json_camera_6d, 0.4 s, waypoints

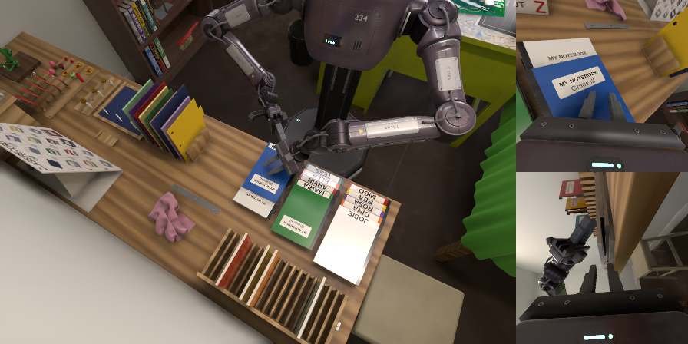R 95 -121 1078, 27 86 -44, 7 44 90, 20. L 41 -14 1005, -67 37 64, -43 -90 7, 24. Base. Camera 950, -8 -43 -90
{"right": {"position": [0.095, -0.121, 1.078], "rotation": [-0.961, 0.271, -0.051, 0.075, 0.436, 0.897], "gripper": 0.020}, "left": {"position": [0.041, -0.014, 1.005], "rotation": [-0.604, 0.231, -0.763, -0.432, -0.899, 0.070], "gripper": 0.024}, "base": [0.000, 0.000, 0.000]}

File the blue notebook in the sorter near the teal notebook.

{"right": {"position": [0.096, -0.117, 1.077], "rotation": [-0.961, 0.270, -0.052, 0.074, 0.436, 0.897], "gripper": 0.000}, "left": {"position": [0.065, -0.050, 1.025], "rotation": [-0.611, 0.239, -0.754, -0.433, -0.899, 0.066], "gripper": 0.024}, "base": [0.000, 0.000, 0.000]}
